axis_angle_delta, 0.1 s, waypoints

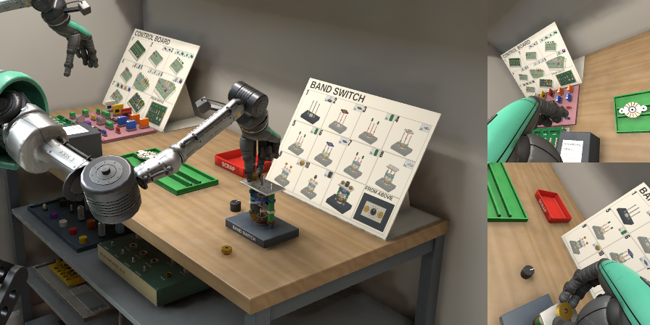R 349 -617 973, -1 0 -100, 99 11 -1, 18, tips 18 31 124, 23 63 124, 6 64 125, -10 40 60, -22 40 55. L 506 -67 1127, 0 0 -100, -100 0 0, 96, tips 15 12 123, 21 -106 124, 4 -106 125, -13 -107 122, -28 -104 102. Base. Camera -989 -1151 1525, 87 36 -34, 39 -92 1

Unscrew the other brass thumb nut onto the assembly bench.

right position: 0.2 0.1 0.1; rotation: -0.02 -0.02 -1.00 17.5; gripper: 2.0; thumb: 0.0 0.0 0.0; index: 0.0 0.1 0.0; middle: 0.0 0.2 0.0; ring: 0.0 0.0 0.0; little: 0.0 0.0 0.0
left position: 0.0 0.0 0.0
base: 0.0 0.1 0.0
